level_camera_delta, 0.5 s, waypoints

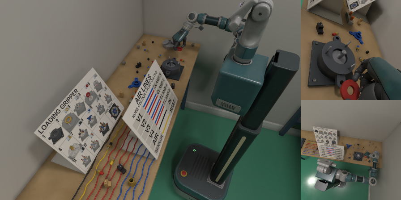R 201 768 1201, 0 100 1, -79 0 -61, 23, tips 17 21 107, 17 71 108, 6 45 65, -10 41 58, -22 41 52. Base. Camera 884, 0 73 68, 100 0 0

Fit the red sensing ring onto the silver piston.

R451501417499448500485t501504498i501496499m500500500r500500500l501499500
